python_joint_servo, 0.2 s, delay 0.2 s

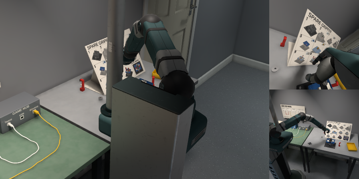R joints -51 66 69 3 4, 506 581 143, 2 9 -100, 67 74 8, 24, tips 15 20 125, 15 74 126, 7 44 74. Torso joints 830. Base. Camera -867 -459 1017, 72 49 -49, 59 -81 6
arm.servo_j([-0.892, 1.154, 1.205, 0.058, 0.075])
arm.gripper.move(0.024)
arm.move_thumb(0.015, 0.020, 0.125)
arm.move_index(0.015, 0.074, 0.126)
arm.move_middle(0.007, 0.044, 0.074)
torso.move(0.830)
base.move(0.000, 0.000, 0.000)

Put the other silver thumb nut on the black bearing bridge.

arm.servo_j([-0.968, 1.208, 1.170, 0.047, -0.164])
arm.gripper.move(0.025)
arm.move_index(0.015, 0.075, 0.126)
